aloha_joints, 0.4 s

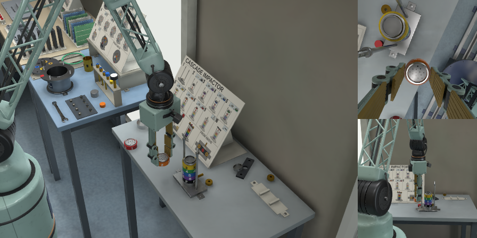R joints 18 26 133 3 21 -125, 544 -160 985, 1 1 -100, -97 -26 -1, 54. Torso joints 152. Camera 6 -1200 2047, 40 68 -61, 86 -51 0
[0.313, 0.451, 2.317, 0.046, 0.370, -2.190, 0.31, 0.152]

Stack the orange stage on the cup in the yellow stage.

[0.403, 0.413, 2.217, 0.001, 0.514, -2.238, 0.28, 0.152]
